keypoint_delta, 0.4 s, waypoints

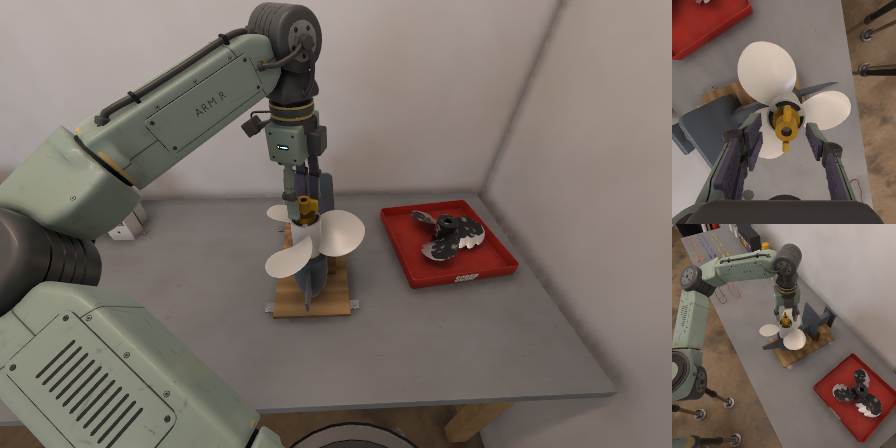R -63 301 410, 0 100 0, -30 0 -95, 56. Base. Head 9 41. Camera 595, 0 66 75, 100 0 0

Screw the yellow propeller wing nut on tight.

R492499545492500501511500496 B500500500 E500500
